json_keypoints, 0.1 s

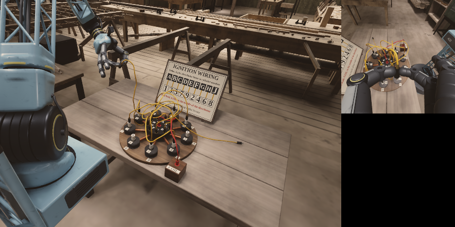R 602 172 1253, -16 -79 -59, -98 17 3, 5, tips 0 -17 157, 30 95 176, 0 11 159, -30 97 176. Base. Camera -121 -454 1621, 75 35 -56, 46 -88 6
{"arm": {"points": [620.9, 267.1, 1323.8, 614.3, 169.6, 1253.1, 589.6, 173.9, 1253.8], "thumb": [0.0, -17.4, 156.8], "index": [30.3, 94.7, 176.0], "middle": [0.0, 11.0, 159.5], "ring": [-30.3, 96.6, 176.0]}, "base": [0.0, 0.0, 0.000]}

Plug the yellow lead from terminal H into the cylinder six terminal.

{"arm": {"points": [587.1, 257.8, 1316.2, 595.3, 150.2, 1262.8, 575.3, 150.3, 1263.2], "thumb": [0.0, -2.1, 147.7], "index": [30.3, 94.4, 175.9], "middle": [0.0, -13.1, 144.3], "ring": [-30.3, 96.3, 176.1]}, "base": [-0.1, 0.0, 0.000]}
